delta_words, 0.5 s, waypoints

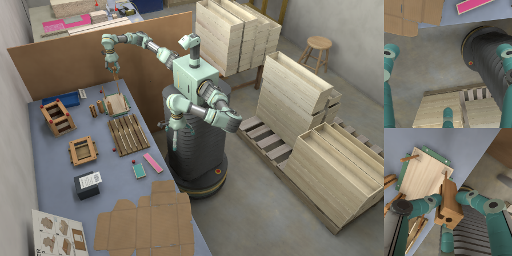R -565 1211 1769, 0 100 -1, 91 0 42, 25, tips 0 -18 146, 19 10 147, -19 10 147. L -72 1121 1030, 0 100 0, -76 0 66, 142, tips 0 82 147, 71 -41 147, -71 -41 147. Base. Camera 1444, 0 72 70, 100 0 0

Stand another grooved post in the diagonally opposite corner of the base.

R left 1 up 1 near 5 tipaway 0 close 15t500509496i487493494m513493494 L down 3 near 6 tipaway 0 B502502501
